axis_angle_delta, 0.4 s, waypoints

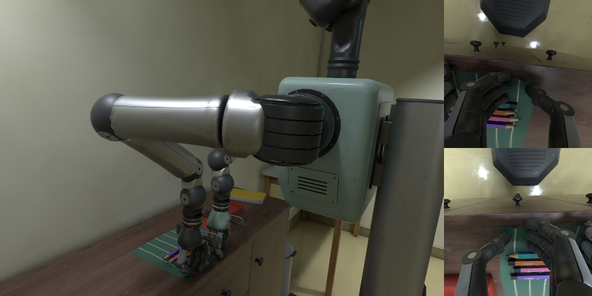R 394 -69 817, 0 0 -100, -6 100 0, 26, tips 0 -21 143, 23 22 146, 0 23 146, -23 23 146. L 395 77 817, 1 -1 -100, -6 100 -1, 27, tips 0 22 143, 23 -22 146, 0 -23 146, -23 -23 146. Base. Camera -110 682 1359, 55 -81 -21, -82 -57 5

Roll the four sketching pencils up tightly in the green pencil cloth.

right position: 0.1 0.5 -0.3; rotation: 0.14 0.80 -0.58 0.2; gripper: 0.3; thumb: 0.0 1.4 -0.4; index: 0.0 -0.9 -0.2; middle: 0.0 -1.0 -0.2; ring: 0.0 -1.0 -0.2
left position: 0.1 -0.4 -0.3; rotation: 0.96 0.11 0.27 0.1; gripper: 0.4; thumb: 0.0 -1.4 -0.4; index: 0.0 0.9 -0.2; middle: 0.0 1.0 -0.2; ring: 0.0 1.0 -0.2
base: 0.0 0.0 0.0
